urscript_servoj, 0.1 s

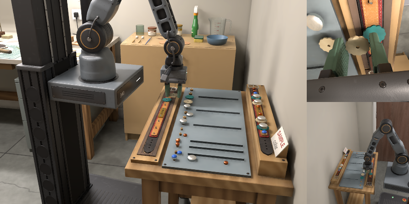R joints -8 22 138 1 20 -90, 357 43 47, 0 1 -100, -99 -12 0, 34. Torso joints 526. Base. Camera 654 -1089 528, -29 87 -41, 95 32 -1
servoj([-0.1405, 0.3808, 2.4079, 0.0177, 0.3512, -1.5664])
rq_move(162)
set_torso([0.526])
set_base([0.000, 0.000, 0.0000])

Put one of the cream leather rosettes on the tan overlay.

servoj([-0.0240, 0.3661, 2.4638, -0.0081, 0.3103, -1.6659])
rq_move(189)
set_base([0.000, 0.000, 0.0003])
